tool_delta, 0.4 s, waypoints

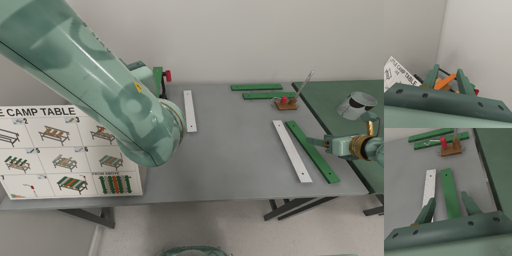R 462 469 327, -13 71 70, 99 1 17, 62. L -180 163 291, -62 -1 79, 79 -1 62, 43. Base. Camera 540, 0 78 63, 100 0 0

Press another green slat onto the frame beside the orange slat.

R496500504500498499500 L499499500 B500500500
